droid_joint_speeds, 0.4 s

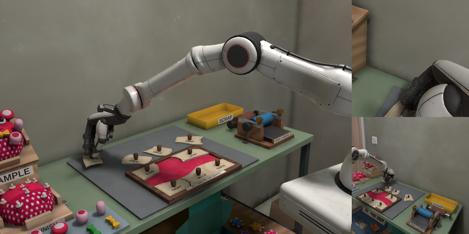R joints -31 63 56 7 15 12, 807 503 858, 4 36 -93, 97 21 12, 7, tips 21 50 177, 34 78 178, 8 78 178, -14 57 86, -30 58 78. Torso joints 536. Camera -414 760 1416, 84 -42 -34, -46 -89 -4

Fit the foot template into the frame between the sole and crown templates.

[-0.03, -0.38, 0.52, -1.20, -0.14, 1.44, 1.00, 0.000, 0.004, -0.003, -0.001, -0.003, -0.003, 0.001, -0.003, -0.003, -0.002, 0.002, -0.010, -0.001, 0.003, -0.011, 0.000]
